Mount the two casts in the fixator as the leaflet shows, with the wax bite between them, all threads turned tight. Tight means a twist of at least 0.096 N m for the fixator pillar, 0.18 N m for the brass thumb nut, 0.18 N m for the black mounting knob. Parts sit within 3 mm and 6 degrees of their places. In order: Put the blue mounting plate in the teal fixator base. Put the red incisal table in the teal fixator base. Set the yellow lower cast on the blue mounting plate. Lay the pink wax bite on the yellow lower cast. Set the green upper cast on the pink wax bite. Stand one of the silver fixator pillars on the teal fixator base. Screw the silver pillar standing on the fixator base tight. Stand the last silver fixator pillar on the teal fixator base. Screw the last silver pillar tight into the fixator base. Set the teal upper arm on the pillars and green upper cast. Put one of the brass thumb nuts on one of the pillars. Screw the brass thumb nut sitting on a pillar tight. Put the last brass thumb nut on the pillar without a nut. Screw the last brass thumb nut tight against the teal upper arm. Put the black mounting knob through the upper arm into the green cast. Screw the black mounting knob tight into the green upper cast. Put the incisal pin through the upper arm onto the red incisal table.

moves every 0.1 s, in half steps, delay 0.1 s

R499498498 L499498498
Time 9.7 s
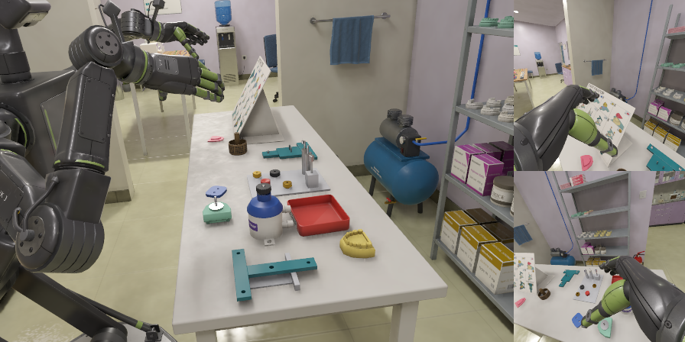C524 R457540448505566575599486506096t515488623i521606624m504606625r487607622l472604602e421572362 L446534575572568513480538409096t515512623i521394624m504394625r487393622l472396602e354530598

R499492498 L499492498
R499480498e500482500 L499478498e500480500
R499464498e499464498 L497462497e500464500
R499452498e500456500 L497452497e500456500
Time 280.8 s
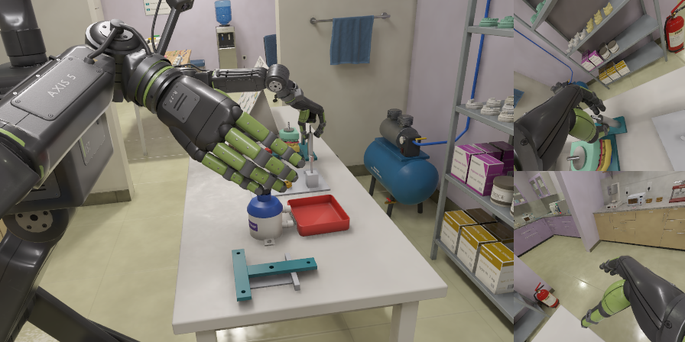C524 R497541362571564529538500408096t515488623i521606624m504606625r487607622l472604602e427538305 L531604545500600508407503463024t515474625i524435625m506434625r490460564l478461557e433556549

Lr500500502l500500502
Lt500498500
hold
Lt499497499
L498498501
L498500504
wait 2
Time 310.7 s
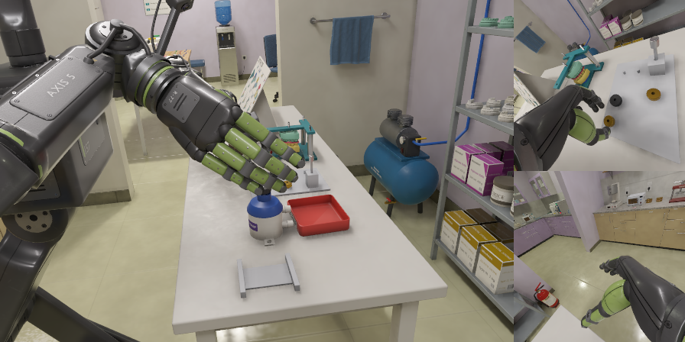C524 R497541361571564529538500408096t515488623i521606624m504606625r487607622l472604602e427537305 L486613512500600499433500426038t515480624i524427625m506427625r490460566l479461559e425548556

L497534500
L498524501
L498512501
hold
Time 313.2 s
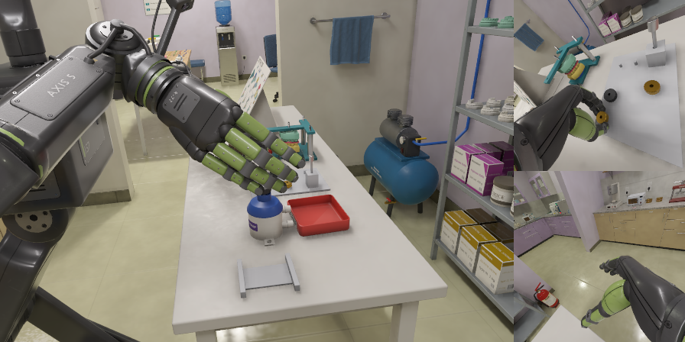C524 R497541361571564529538500408096t515488623i521606624m504606625r487607622l472604602e427538305 L486620512500600500433500426019t515471624i523436625m506437625r490460558l479460553e426552555

L500464503501498494500r500499499
L502454509502496490500t501487496l500499499
L511442527505490483500i499506498m499508497r499499499e489476509
L521432542506486475500e482476512
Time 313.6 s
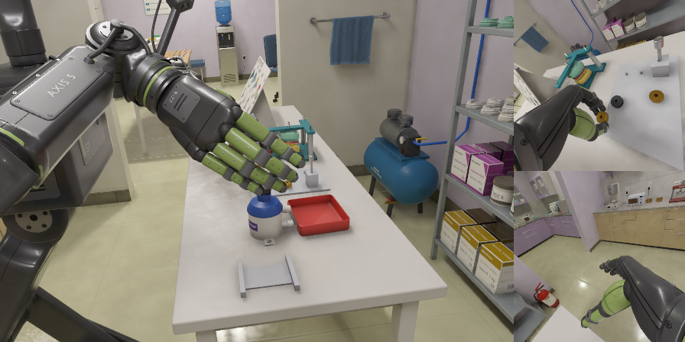C524 R497541361571564529538500408096t515488623i521606624m504606625r487607622l472604602e427538305 L487611514505600501435504424019t515470624i524436625m507436625r490459557l478458551e425550556

L527430550507484471500t501485496r500498499e477480516
L528430554508484468500e477482513
L529434556509484467500
L532438559511484468500
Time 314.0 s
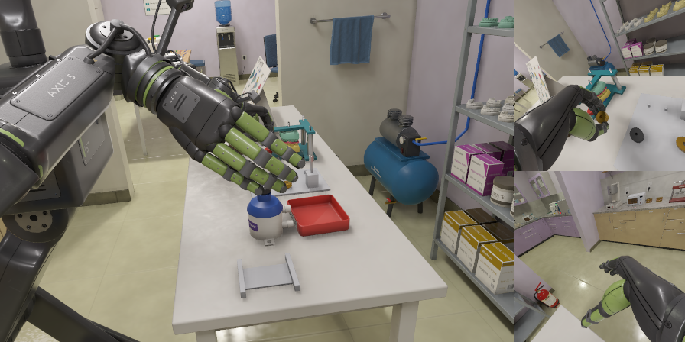C524 R497541362571564529538500408096t515488623i521606624m504606625r487607622l472604602e427538305 L494596526527596508447522418018t515470624i524436625m506437625r490457556l478458551e420545559

L537444562509484472500
L541452567505484478500
L546460573497484497500
L551468577490484516500
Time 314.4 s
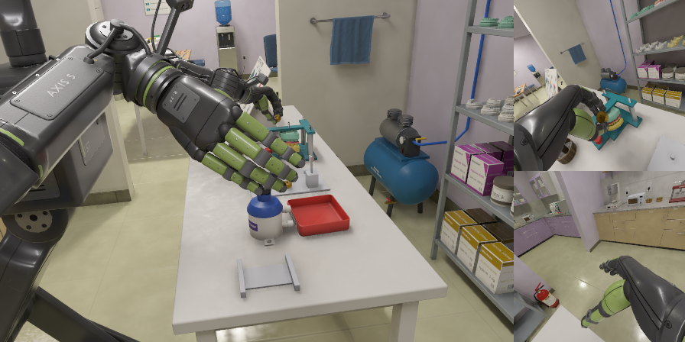C524 R497541362571564529538500408096t515488623i521606624m504606625r487607622l472604602e427538305 L504585540542589517463534414018t515470624i524436625m506437625r490457556l478458551e417544560

Re500500500 L554478577484484525500e533476484
L554488577484486528500e547480475
L553492575484486528500e552484469
L550496572484486525500e560484460
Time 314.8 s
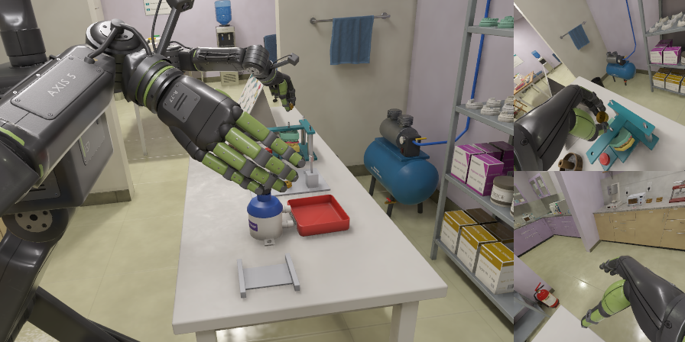C524 R497541362571564529538500408096t515488623i521606624m504606625r487607622l472604602e427537305 L516581558522597511469517407018t515470624i524436625m506437625r490457556l478458551e424539557

L542500561486488521500
L533504548490490516500
L529506543491492515500
L522516534493494513500
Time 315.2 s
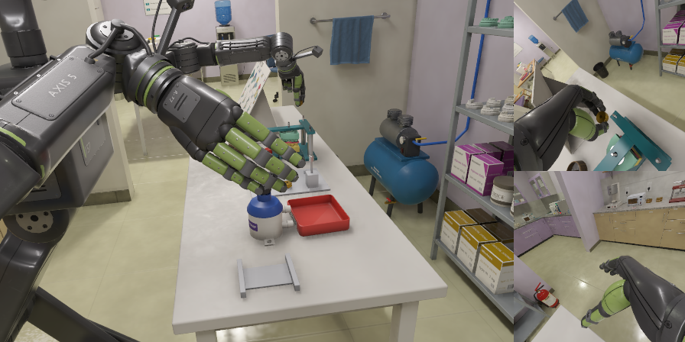C524 R497541362571564529538500408096t515488623i521606624m504606625r487607622l472604602e427538305 L524582571505600502476503403018t515470624i524436625m506437625r490457556l478458551e436537548

L510534515496496508500
L503538503
L497520500t500490497i499505499m500505498
L496502498502500499500
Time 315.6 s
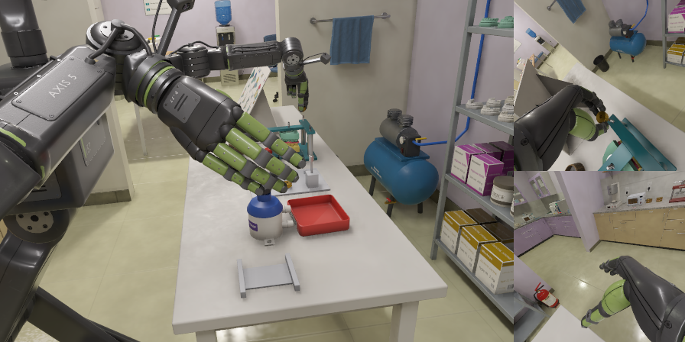C524 R497541362571564529538500408096t515488623i521606624m504606625r487607622l472604602e427538305 L527589574500600499478499402018t515470624i524436625m506437625r490457556l478458551e444539541

hold
Lt501490497
L500498497
L503502495503500500500
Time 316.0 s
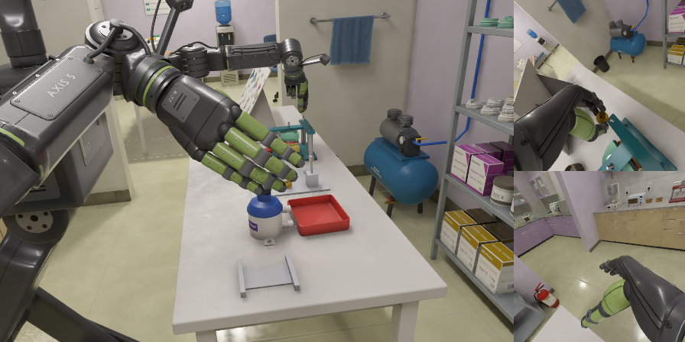C524 R496541362571564529538500408096t515488623i521606624m504606625r487607622l472604602e427538305 L527589574500600500479500402019t515470624i524436625m506436625r490457556l478458551e444540541

L504502492
L501500494
hold
hold
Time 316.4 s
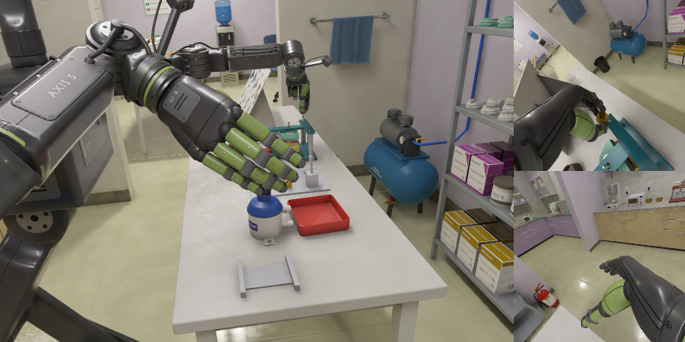C524 R497541362571564529538500408096t515488623i521606624m504606625r487607622l472604602e427538305 L528590573500600501478501402019t515470624i524436625m506436625r490457556l478458551e445540540

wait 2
L497498500
L497500500
L497504500
L498508501
L498508501501500502500
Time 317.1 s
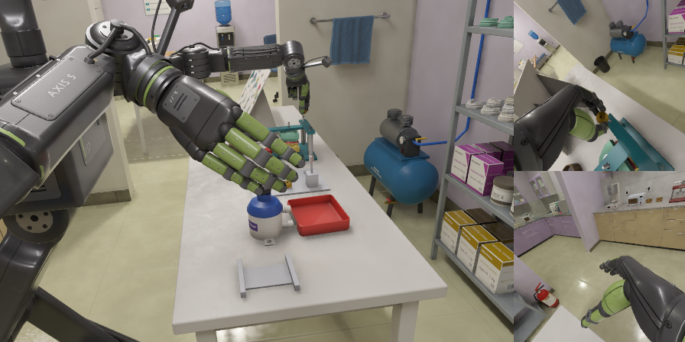C524 R497541362571564529538500408096t515488623i521606624m504606625r487607622l472604602e427538305 L528590573500600501478501402019t515470624i524436625m506436625r490457556l478458551e445540540

L497508500
L497508500
L497508500
L497508500
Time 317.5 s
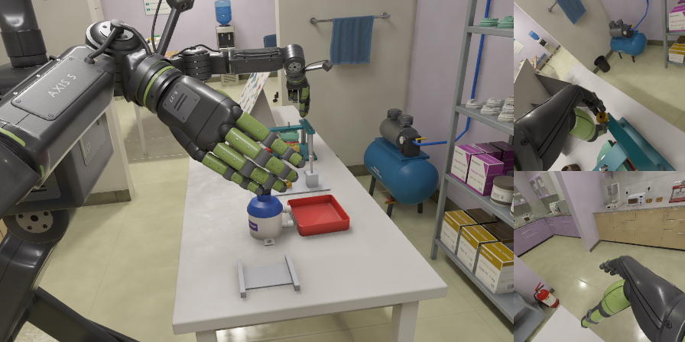C524 R497541362571564529538500408096t515488623i521606624m504606625r487607622l472604602e427538305 L528593573499600501478501402019t515470624i524436625m506436625r490457556l478458551e445542539

L497508500
L497508500t502489498
L497506500
L497502500
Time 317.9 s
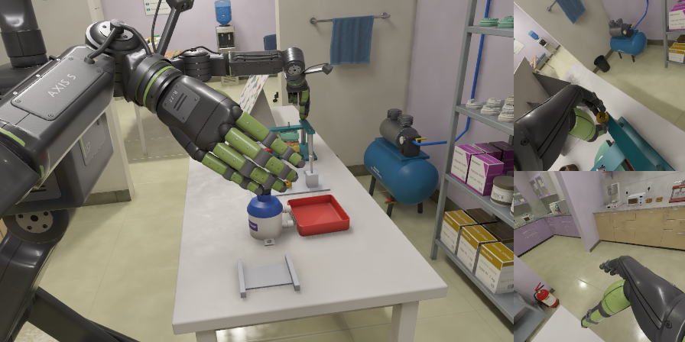C524 R497541362571564529538500408096t515488623i521606624m504606625r487607622l472604602e427538305 L528595573499600501478501402019t515471624i524437625m506437625r490457556l478458551e445543539

L497498500t502487496i498506498m501506498
hold
Lt502487496
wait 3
Lt501488497m500505498r500500501l500500501
Lt500502500i502498500m498498500
Lt500505500i502496500m497496500r500501502l500501502
Lt503504500i500495500m496498500r500501502
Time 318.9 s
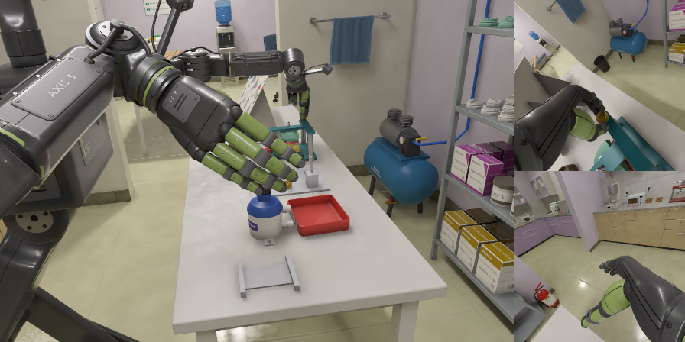C524 R497541362571564529538500408096t515488623i521606624m504606625r487607622l472604602e427538305 L527595573499600501478501402020t515471624i524436625m506436625r490457557l478458552e445543539

Lt506502500i496496500m495501500r500501502l501501502
Lt507500500i493497500m495504500r500500502
Lt506499500i494498500l501500502
Lt502494499i496502499m499505499r500500501
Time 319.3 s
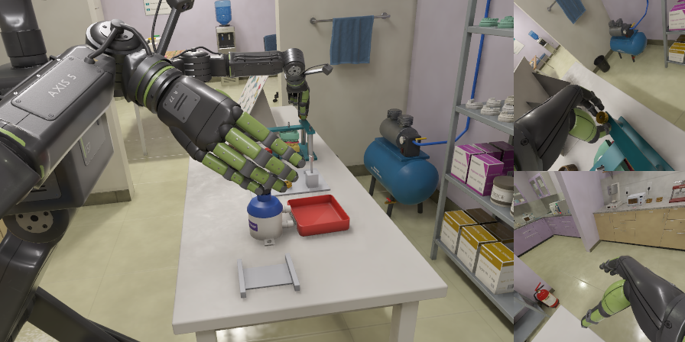C524 R497541362571564529538500408096t515488623i521606624m504606625r487607622l472604602e427538305 L528595573499600501478501402026t520475624i520431625m500435625r490458559l478459554e445543539

Lt499488498i499508499m502507499r500500501
Lt497483496i500512498m504509497
Lt493487497i501511498m504506498r500500501
Lt493487497m503505498
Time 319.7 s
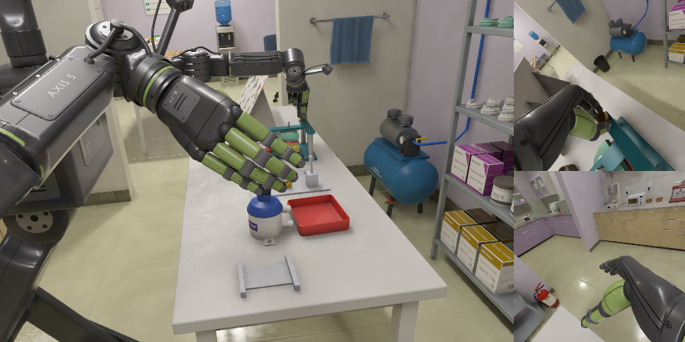C524 R497541362571564529538500408096t515488623i521606624m504606625r487607622l472604602e427538305 L528595573499600501478501402016t522469624i517434625m500441625r490458561l479459555e445543539

Li502510498m503504498
Lt494486496i503510498m503504498l500500501
Lt493484495i504511497m504504497
Li504512497m505504497
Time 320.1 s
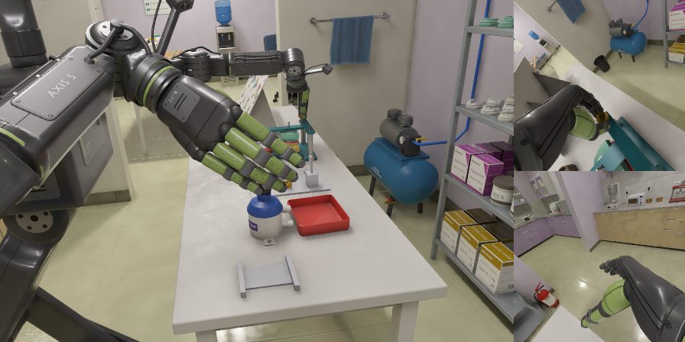C524 R497541362571564529538500408096t515488623i521606624m504606625r487607622l472604602e427538305 L527595573499600501478501402018t519470625i519435625m504439626r491458561l479459555e445543539

Lt494483495i503512497m505505497
Lt497482495i502512497
Lt499482495
Lt498500500i502501500m501499500
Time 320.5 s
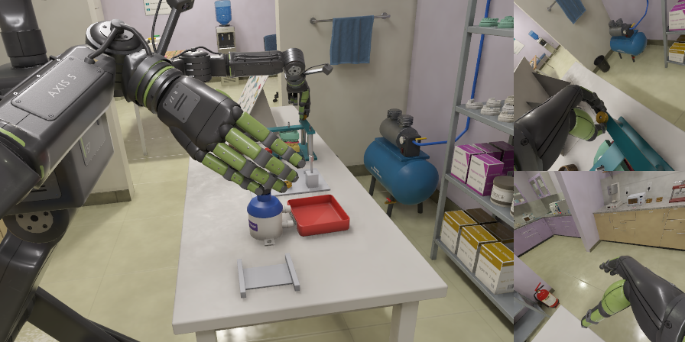C524 R497541362571564529538500408096t515488623i521606624m504606625r487607622l472604602e427538305 L528595573499600501478501402017t510469624i526440625m511435626r491458561l479459556e445543539

Lt498503500i503498500m501497499
Lt498504500i504497500m501496499
Lt501504500i502496500m498497500
Lt507504500i496494500m493500500
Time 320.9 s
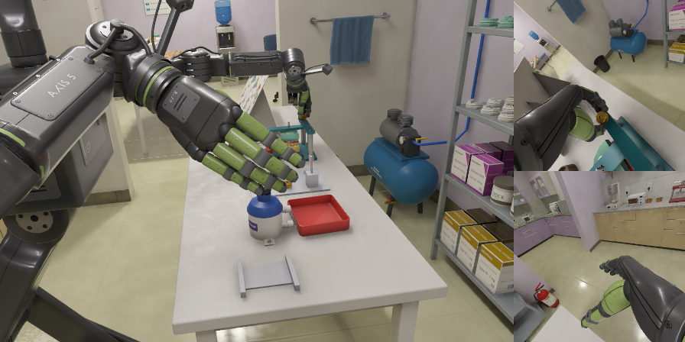C524 R497541362571564529538500408096t515488623i521606624m504606625r487607622l472604602e427538305 L527595573499600501478501402021t507472624i530439625m513432625r491458561l479459556e445543539

Lt513502500i490493500m488505500
Lt514499500i488494500m489507500r500500501
Lt509496500i491498500m494507500
Lt503490498i495505499m500508499
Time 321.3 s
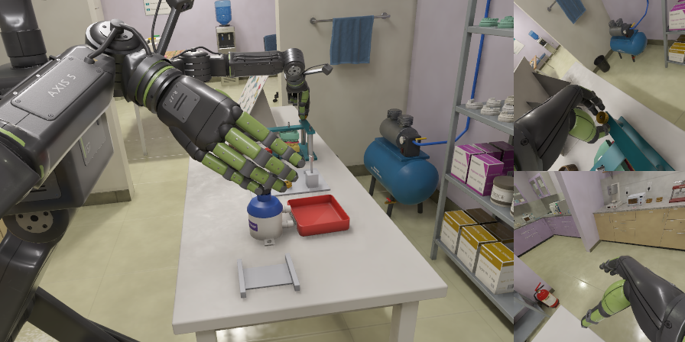C524 R497541362571564529538500408096t515488623i521606624m504606625r487607622l472604602e427538305 L527595573499600501478501402027t519475624i522431625m501435625r491458562l479459556e445543539

Lt498485497i499511499m503509498
Lt497483496i500512498m504509497
Lt493487497i501510498m503505498
Li502510497m503504498
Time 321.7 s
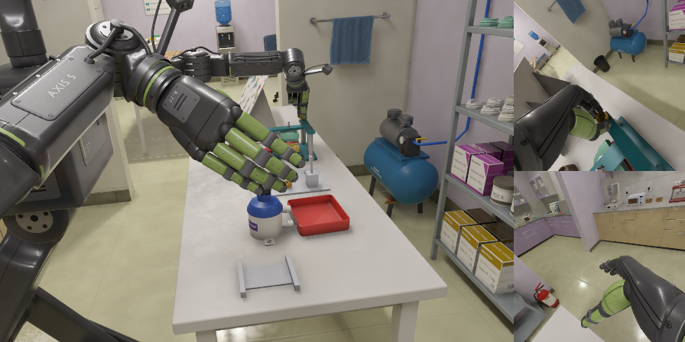C524 R497541362571564529538500408096t515488623i521606624m504606625r487607622l472604602e427538305 L528595573499600501478501402016t522469624i517435625m501441625r491458562l479459556e445543539

Lt493486496i503510498m503504498
Lt493485495i504511497m504504497
Li504511497m504504497
Lt494483495i503512497m504505497
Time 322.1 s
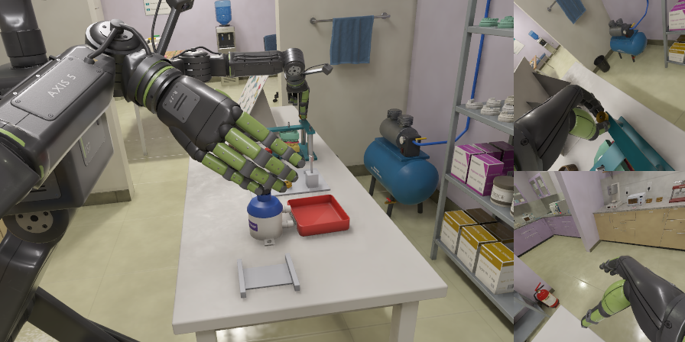C524 R497541361571564529538500408096t515488623i521606624m504606625r487607622l472604602e427538305 L528595573499600501478501402018t518470625i520435625m505438626r491458562l479459556e445543539

Li502512497m504506497
Lt497482495i500512497m502506497
Lt499481495i499511497m501506498
Lt498501500i503500500m501498500
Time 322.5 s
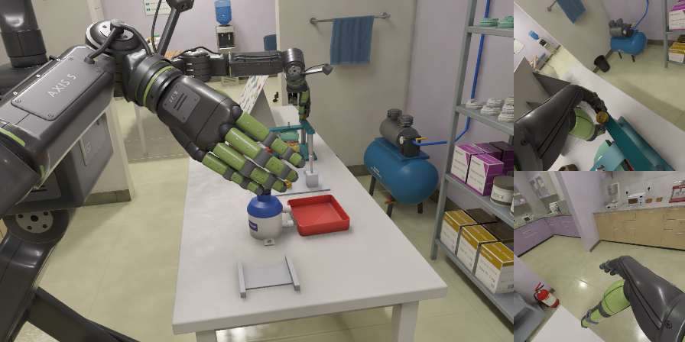C524 R497541362571564529538500408096t515488623i521606624m504606625r487607622l472604602e427538305 L528595573499600501478501402018t510470624i527440625m512435626r491458562l479459556e445543539

Lt498504500i505497500m501496500
Lt500505500i503496500m499496499
Lt505504500i498494500m495499500
Lt511503500i492493500m490503500
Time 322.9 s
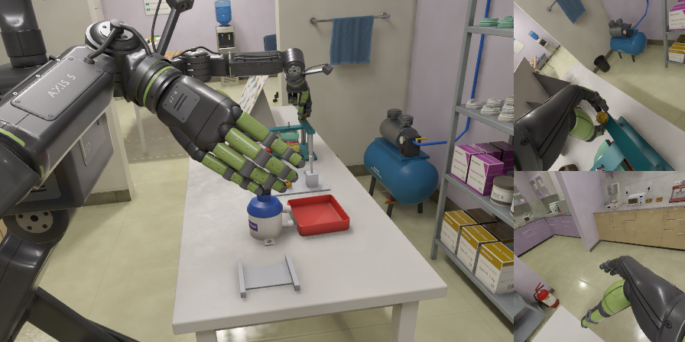C524 R497541362571564529538500408096t515488623i521606624m504606625r487607622l472604602e427538305 L527595573499600501478501402023t507472624i531438625m513431625r491458562l479459556e445543539

Lt515500500i488493500m488507500
Lt512498500i489497500m492507500
Lt505493499i494502500m497507499
Lt499486497i498509499m502508498
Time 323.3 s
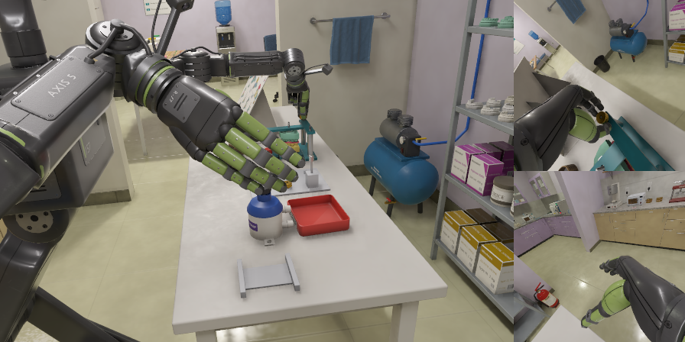C524 R497541362571564529538500408096t515488623i521606624m504606625r487607622l472604602e427538305 L527595573499600501478501402026t522474624i519430625m500436625r491458562l479459556e445543539

Lt496483496i500512498m504509497
Lt493487497i501511498m504506499
Lm503505499
Lt493487496i502510497m503504498
